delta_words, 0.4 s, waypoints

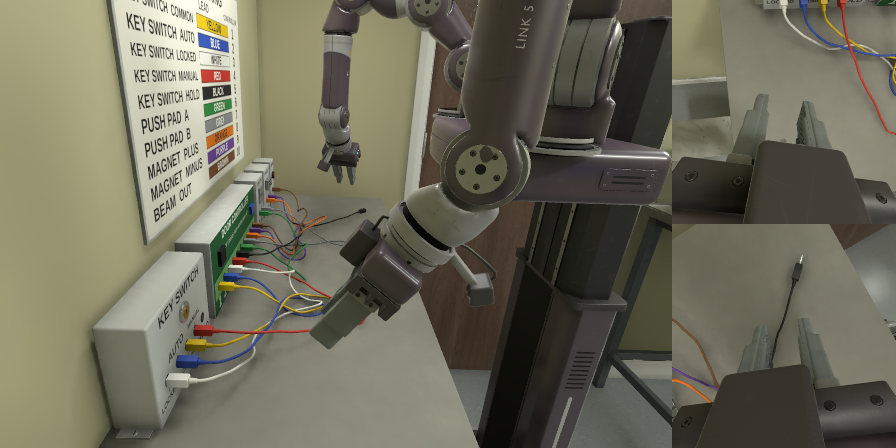R 41 281 1104, 19 84 52, 94 -1 -34, 29. L 5 250 352, -55 82 16, 26 -2 97, 31. Base. Camera 419, 1 36 93, 100 -4 0

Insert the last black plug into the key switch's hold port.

R right 35 down 31 away 63 tipaway 2 cw 29 tipright 1 L right 0 tipaway 0
